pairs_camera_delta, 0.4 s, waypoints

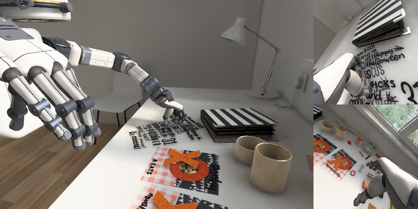R -139 29 258, 3 94 35, 97 6 -24, 96, tips 15 -12 123, 21 106 124, 4 106 125, -13 107 122, -28 104 102. L 76 91 829, 3 94 34, -84 22 -50, 18, tips 17 -24 106, 17 -70 107, 6 -44 74, -10 -40 66, -21 -39 60. Camera 1132, -3 -94 -34

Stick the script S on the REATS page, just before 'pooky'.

R: position x=+0 y=+0 z=+0 | L: position x=+1 y=+8 z=+1 grip=+1 thumb thumb_x=+0 thumb_y=+0 thumb_z=+0 index index_x=+0 index_y=-1 index_z=+0 middle middle_x=+0 middle_y=+0 middle_z=+0 ring ring_x=+0 ring_y=+0 ring_z=+0 little little_x=+0 little_y=+0 little_z=+0
